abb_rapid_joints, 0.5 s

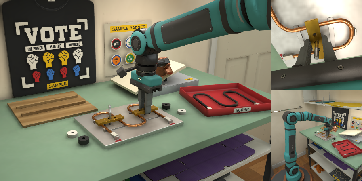R joints -4 4 106 0 70 94, 679 42 37, 0 0 -100, 100 1 0, 24. Camera -69 590 432, 78 -53 -34, -56 -83 2
MoveAbsJ [-3.9,4.0,106.1,0.0,69.8,93.5], vmax, fine, tool0;
g_MoveTo 23.7;

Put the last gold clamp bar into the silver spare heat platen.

MoveAbsJ [-3.9,4.1,106.1,0.1,69.8,93.5], vmax, fine, tool0;
g_MoveTo 43.4;
